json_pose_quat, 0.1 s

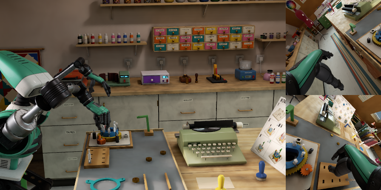R 453 0 137, 3 -1 -100, 93 -37 4, 10, tips 15 29 124, 15 65 125, 6 43 73, -10 41 65, -22 40 58. L 418 431 200, 0 -1 -100, -100 0 0, 96, tips 15 12 123, 21 -106 124, 4 -106 125, -13 -107 122, -28 -104 102. Base. Camera 527 -1713 701, 7 97 -23, 100 -8 -2
{"right": {"position": [0.453, 0.000, 0.137], "rotation": [0.014, 0.829, 0.559, 0.012], "gripper": 0.010, "thumb": [0.015, 0.029, 0.124], "index": [0.015, 0.065, 0.125], "middle": [0.006, 0.043, 0.073], "ring": [-0.010, 0.041, 0.065], "little": [-0.022, 0.040, 0.058]}, "left": {"position": [0.418, 0.431, 0.200], "rotation": [0.004, 0.707, -0.707, 0.003], "gripper": 0.096, "thumb": [0.015, 0.012, 0.123], "index": [0.021, -0.106, 0.124], "middle": [0.004, -0.106, 0.125], "ring": [-0.013, -0.107, 0.122], "little": [-0.028, -0.104, 0.102]}, "base": [0.000, 0.000, 0.000]}

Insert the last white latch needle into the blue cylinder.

{"right": {"position": [0.435, -0.050, 0.132], "rotation": [0.013, 0.914, 0.406, 0.006], "index": [0.015, 0.064, 0.126], "middle": [0.006, 0.044, 0.074], "ring": [-0.010, 0.040, 0.066], "little": [-0.022, 0.040, 0.060]}}
